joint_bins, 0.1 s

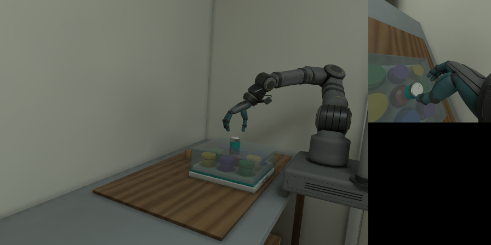R joints 87 59 113 137 -69 47 24, 390 88 204, 2 -2 -100, 81 59 0, 48, tips 12 9 105, 18 69 106, 3 69 106. Torso joints 530. Base. Camera -6 1125 420, 52 -84 -18, -85 -53 4

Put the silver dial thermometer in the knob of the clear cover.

127 128 135 122 135 136 125 153 128 128 128 128 128 128 128 128 128 128 128 128 128
